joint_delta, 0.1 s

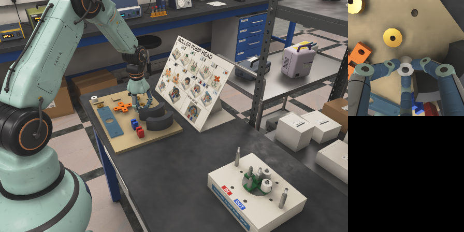R joints -18 37 100 -3 37 117, 482 159 45, 0 0 -100, -11 -99 0, 21, tips 0 -19 146, 16 9 146, -16 9 146. Torso joints 302. Base. Camera -112 -650 691, 58 58 -58, 70 -72 -3

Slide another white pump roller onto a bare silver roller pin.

R504464501505536493486t500512494i484491491m515491491 B500500500
